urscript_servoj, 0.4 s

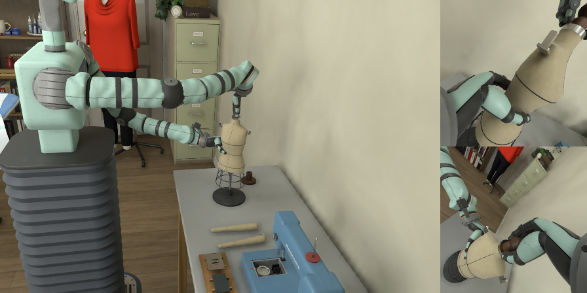R joints 84 21 -53 36 125 -87 -27, 610 -27 378, 1 0 -100, 20 98 0, 25, tips 12 21 105, 18 58 106, 3 58 105. L joints 31 5 -26 63 38 -6 67, 604 -21 219, 36 -92 -17, -93 -37 0, 57, tips 12 -5 104, 17 -74 105, 4 -74 105. Torso joints 405. Base. Camera 236 -1281 860, 22 87 -43, 97 -22 6
servoj([1.4711, 0.3663, -0.9169, 0.6294, 2.1795, -1.5258, -0.4692]) # right
rq_move(177) # right
set_thumb([0.012, 0.021, 0.105]) # right
set_index([0.018, 0.058, 0.106]) # right
set_middle([0.003, 0.058, 0.105]) # right
servoj([0.5443, 0.0920, -0.4598, 1.1003, 0.6661, -0.1007, 1.1716]) # left
rq_move(76) # left
set_thumb([0.012, -0.005, 0.104]) # left
set_index([0.017, -0.074, 0.105]) # left
set_middle([0.004, -0.074, 0.105]) # left
set_torso([0.405])
set_base([0.000, 0.000, 0.0000])

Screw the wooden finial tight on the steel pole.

servoj([1.4822, 0.3485, -0.9119, 0.5878, 2.1894, -1.5416, -0.4796]) # right
rq_move(203) # right
set_thumb([0.012, 0.022, 0.105]) # right
set_index([0.018, 0.053, 0.105]) # right
set_middle([0.003, 0.051, 0.105]) # right
servoj([0.5429, 0.0908, -0.4579, 1.1027, 0.6655, -0.1034, 1.1718]) # left
rq_move(123) # left
set_thumb([0.015, -0.022, 0.103]) # left
set_index([0.017, -0.061, 0.105]) # left
set_middle([0.003, -0.067, 0.105]) # left
